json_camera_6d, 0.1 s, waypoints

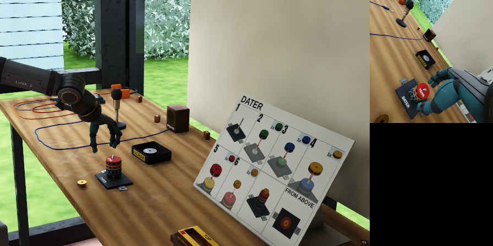R -226 65 1457, -3 95 32, 72 -21 66, 47, tips 13 9 105, 20 69 105, 6 69 105. Base. Camera 1459, 4 -94 -33
{"arm": {"position": [-0.226, 0.065, 1.457], "rotation": [-0.695, -0.253, 0.673, 0.719, -0.205, 0.664], "gripper": 0.047, "thumb": [0.013, 0.009, 0.105], "index": [0.020, 0.069, 0.105], "middle": [0.006, 0.069, 0.105]}, "base": [0.000, 0.000, 0.000]}

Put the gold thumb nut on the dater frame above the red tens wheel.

{"arm": {"position": [-0.246, 0.067, 1.446], "rotation": [-0.829, -0.205, 0.520, 0.559, -0.255, 0.789], "gripper": 0.040, "thumb": [0.013, 0.013, 0.105], "index": [0.020, 0.064, 0.105], "middle": [0.006, 0.064, 0.105]}, "base": [0.000, 0.000, 0.000]}
